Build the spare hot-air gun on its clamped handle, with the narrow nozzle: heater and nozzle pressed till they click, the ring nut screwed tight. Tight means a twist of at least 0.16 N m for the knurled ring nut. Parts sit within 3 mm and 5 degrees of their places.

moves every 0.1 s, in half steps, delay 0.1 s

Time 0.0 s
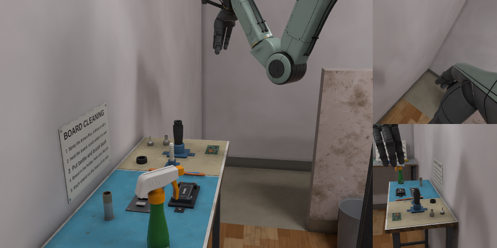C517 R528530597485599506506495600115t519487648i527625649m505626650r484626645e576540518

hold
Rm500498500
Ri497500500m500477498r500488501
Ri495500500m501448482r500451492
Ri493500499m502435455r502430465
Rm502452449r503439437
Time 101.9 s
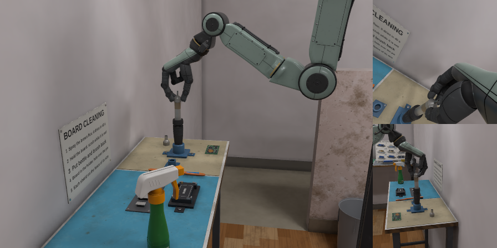C517 R490564526500600505405498531017t519536649i531572650m508571649r487551569e592546493

hold
hold
Rt500510497i499495498r500499500
R500504500t501520494i498491497m500491496r500499501
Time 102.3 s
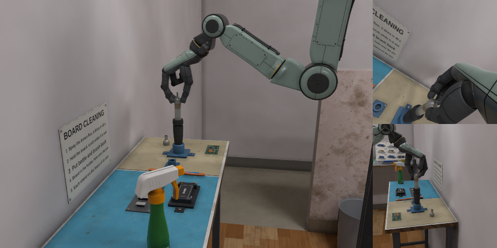C517 R490564526500600505405498531016t519536649i531572650m508571649r487551569e593546493

Rt503530489i497486495m500486494
Rt503531489i497486495m500485494r500501499
Ri497485495
R500504500r500501498
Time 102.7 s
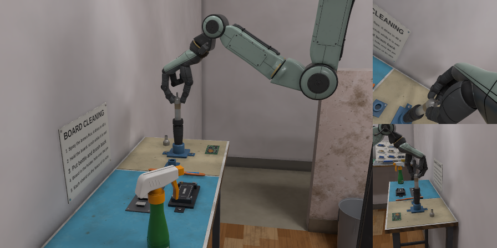C517 R490565527500600505405498531015t519538649i531571650m509571650r487551569e593546493

R500508500m498485493
R500512498
R500516498
R500516500
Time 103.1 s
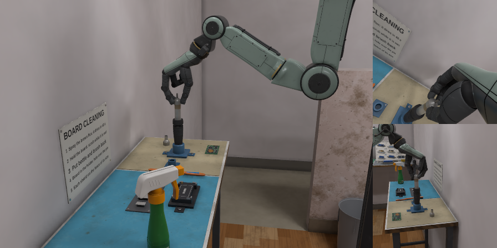C517 R490566526500600505405498531014t518538649i531571650m507570649r487552568e593546493

R500520500
R500524500
R500524500
R500522498t505530489i497485494m500489495r500500499
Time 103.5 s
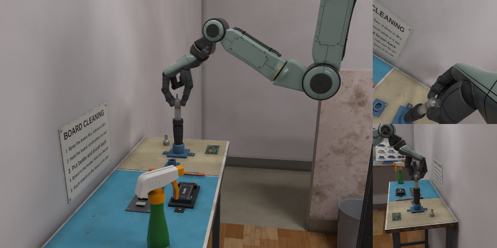C517 R490568527499600505405498531013t517538648i531571650m507568648r487552568e594546493

R500518498
hold
hold
hold
R500506498t503515496i498492498m501495498
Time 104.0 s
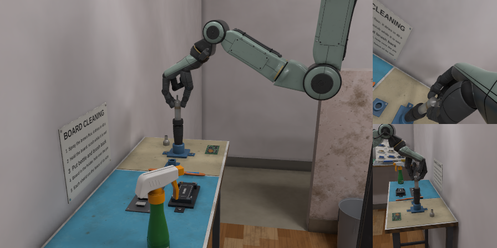C517 R490568527499600505405498531013t517538648i531572650m507568648r487551567e595546492

R500502498t500501500i500500501m500499500
R498502500t500499500i500501500m500501500
R500502498
R500500498t500500499i500501499m500501500
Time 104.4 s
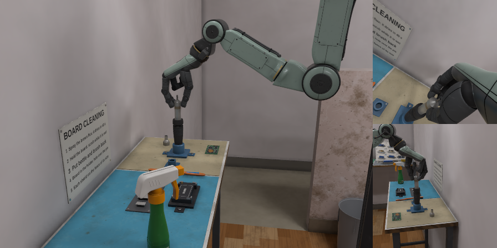C517 R490568527500600505405498531017t517536649i531574650m507570648r487551567e594546493

Rt500500499m500501500
Rt500496500i500505500m500505500r500500501
R500496500t501492500i499509499m501512500r500498506
R500482498t502489501i499512500m501518501r500497508
R502466498t502489500i500511500m501516501r500497508
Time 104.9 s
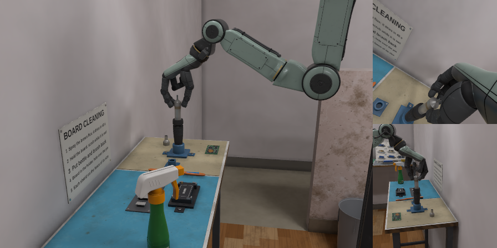C517 R490567526500600505405498531034t518529648i531582649m507582649r487549572e594546493

R516448494t501490500i500511500m501512501r500499506
R534436487t500490500i500510500m501509500r500500504
R550438481t500489500i500511500m500509500r500500503
R558448479t500489500i500511500m500510500r500500502
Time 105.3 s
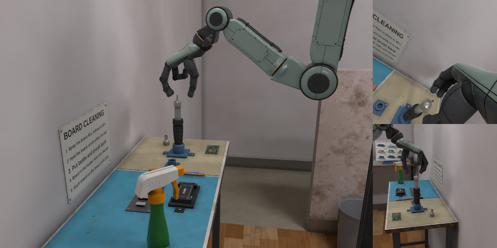C517 R495555524499600505405498531058t519518649i531594650m508595650r487548578e594546493

R548462483t500490500i500510500m500510500
R532476489
R514488496m500503500
R504498500
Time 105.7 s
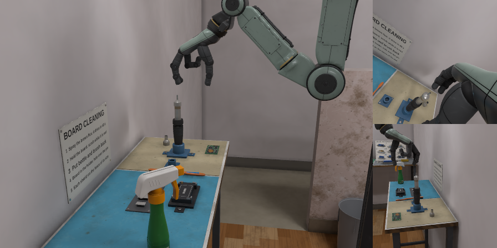C517 R504548521499600505405498531080t519507649i531605650m508606650r487548580e597546492

hold
hold
hold
hold
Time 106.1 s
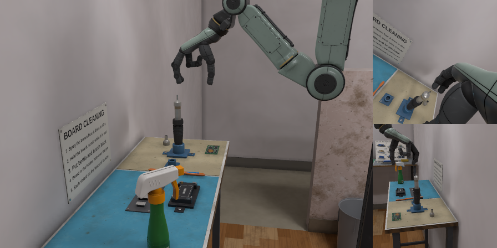C517 R504548521500600505405498531080t519506649i531606650m508606650r487548580e597546492

hold
hold
hold
hold
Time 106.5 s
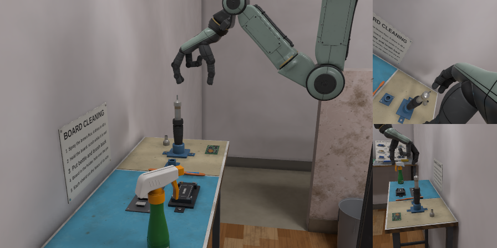C517 R504548521500600505405499531080t519506649i531606650m508606650r487548580e597546492

hold
hold
hold
hold
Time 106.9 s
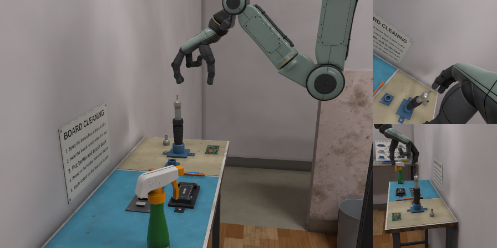C517 R504548521500600505405498531080t519506649i531606650m508606650r487548580e597546492

done
